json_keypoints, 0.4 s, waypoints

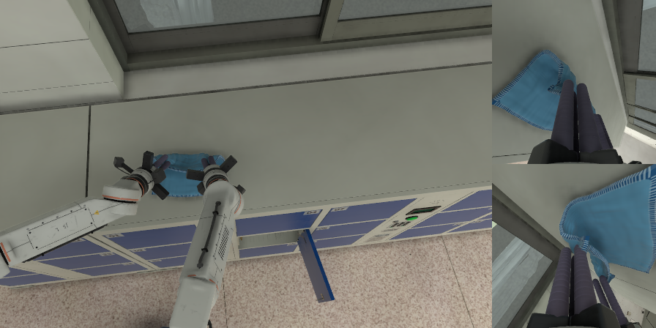R 773 -261 1086, 69 29 -67, -61 -26 -75, 9. L 766 -128 1088, 72 -21 -66, 63 -19 75, 9. Camera 343 -408 2153, 37 3 -93, 6 -100 0
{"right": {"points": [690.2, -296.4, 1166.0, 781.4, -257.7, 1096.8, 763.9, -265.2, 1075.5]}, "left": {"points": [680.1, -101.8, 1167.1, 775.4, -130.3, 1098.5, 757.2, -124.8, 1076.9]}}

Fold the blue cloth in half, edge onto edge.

{"right": {"points": [642.0, -298.9, 1130.1, 730.1, -261.2, 1057.1, 717.8, -266.5, 1042.3]}, "left": {"points": [631.5, -103.8, 1130.4, 723.7, -131.3, 1057.9, 710.8, -127.4, 1042.9]}}
